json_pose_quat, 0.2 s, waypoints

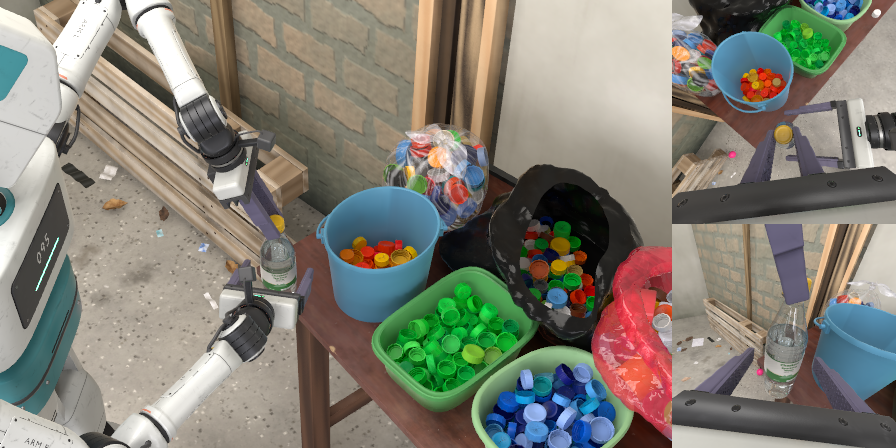R 413 303 116, 3 91 -42, 100 -4 0, 104. L 407 314 233, 38 4 -92, 7 -100 -1, 31. Camera 712 -968 1654, -10 67 -74, 99 15 0
{"right": {"position": [0.413, 0.303, 0.116], "rotation": [0.373, -0.606, -0.586, -0.387], "gripper": 0.104}, "left": {"position": [0.407, 0.314, 0.233], "rotation": [0.013, -0.980, -0.033, -0.195], "gripper": 0.031}}

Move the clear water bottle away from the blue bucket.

{"right": {"position": [0.412, 0.304, 0.118]}, "left": {"position": [0.407, 0.284, 0.235], "rotation": [0.001, -0.980, -0.007, -0.198], "gripper": 0.027}}
